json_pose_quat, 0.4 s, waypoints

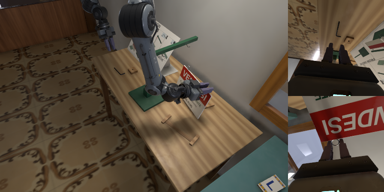R 165 -560 203, 96 -19 -18, 20 98 0, 24. L -66 40 163, 3 -42 -91, 100 6 1, 22. Base. Camera -431 -896 790, 38 56 -74, 84 -53 3
{"right": {"position": [0.165, -0.560, 0.203], "rotation": [0.638, 0.075, 0.764, -0.063], "gripper": 0.024}, "left": {"position": [-0.066, 0.040, 0.163], "rotation": [0.161, 0.672, 0.708, -0.146], "gripper": 0.022}, "base": [0.000, 0.000, 0.000]}

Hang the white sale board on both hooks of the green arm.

{"right": {"position": [0.142, -0.558, 0.244], "rotation": [0.686, 0.000, 0.727, -0.012], "gripper": 0.000}, "left": {"rotation": [0.162, 0.672, 0.708, -0.145]}}
